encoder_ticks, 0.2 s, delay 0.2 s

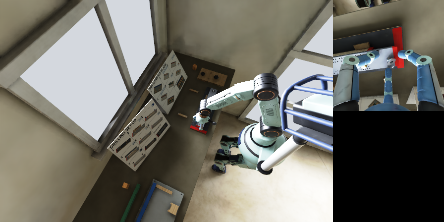R joints -12 14 122 -3 36 -36, 369 82 60, -1 0 -100, 64 77 -1, 50, tips 0 -32 146, 29 17 147, -29 17 147. Torso joints 249. Base. Camera 343 646 1238, 23 -42 -88, -90 -43 -3
1911,2209,3432,2009,2459,1643,50,0,-32,146,29,17,147,-29,17,147,249,0,0,2048

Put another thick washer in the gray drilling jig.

1910,2208,3425,2016,2467,1908,39,0,-27,145,22,12,145,-22,12,145,249,0,0,2048
